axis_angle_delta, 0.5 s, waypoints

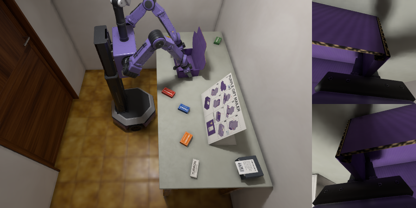R 549 -165 26, 44 -2 -90, 5 100 0, 13. L 558 95 25, 44 -2 -90, 4 100 0, 13. Base. Camera 113 -1143 1193, 7 53 -85, 99 -16 -1

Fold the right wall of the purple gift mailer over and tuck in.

right position: 0.3 -0.4 -0.4; rotation: -0.91 -0.18 -0.37 5.1; gripper: 3.0
left position: 0.3 0.0 -0.6; rotation: 0.11 -0.99 0.07 0.7; gripper: 0.9
base: 0.0 0.0 0.0
